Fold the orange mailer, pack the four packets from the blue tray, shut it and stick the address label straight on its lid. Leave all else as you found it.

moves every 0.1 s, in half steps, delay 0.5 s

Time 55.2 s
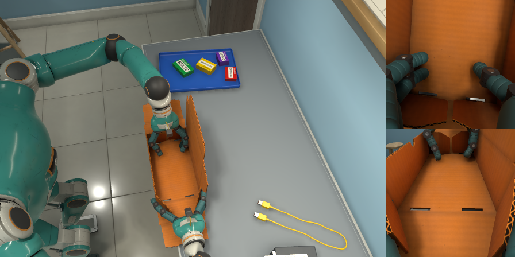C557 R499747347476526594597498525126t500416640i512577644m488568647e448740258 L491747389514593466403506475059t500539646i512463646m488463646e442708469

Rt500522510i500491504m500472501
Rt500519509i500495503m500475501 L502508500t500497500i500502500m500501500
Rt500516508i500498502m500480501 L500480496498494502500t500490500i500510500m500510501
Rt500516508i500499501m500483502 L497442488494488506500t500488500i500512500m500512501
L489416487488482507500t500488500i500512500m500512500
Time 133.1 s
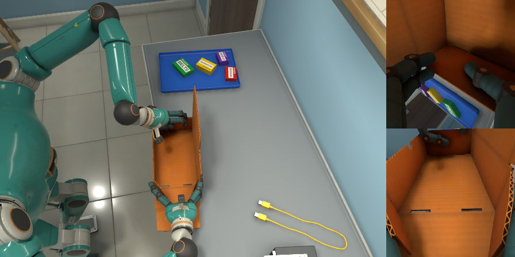C557 R498746357491526596600500510126t500415640i512568648m488568647e446741255 L496737409557574535420560503039t500528646i512473646m488472647e443666454

L498512508492494506500t500498499m500510495
L498516508498496508500m500504498
L498518506499498510500t500499500m500500501
L498520506m500497503
L498520506498500506500m500494504
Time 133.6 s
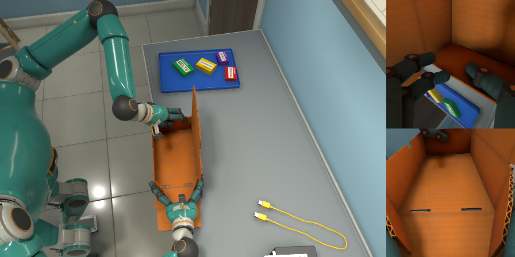C557 R498747358490526596599500510126t500415640i512568648m488568647e446741256 L496734409557575533421561498028t500529646i512473646m488494641e441665457

L500518506m500491505
Lt500501500m500488506
Lm500486507
R502502500500500500500 Lt500502500m500484507
Lt500502501m500486505
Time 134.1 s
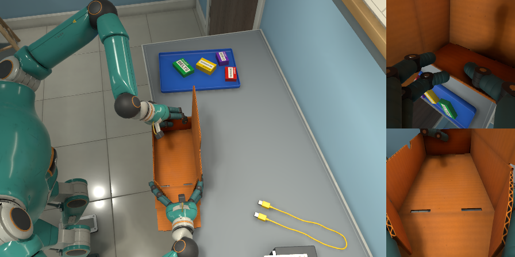C557 R498746358490526596599500510126t500415640i512568648m488568647e446741256 L495735409554578532419558496027t500526645i512473646m488490640e441665457

Lt500503501m500490503
hold
R500500500 Lt500503501
hold
Lt500504501m500502499
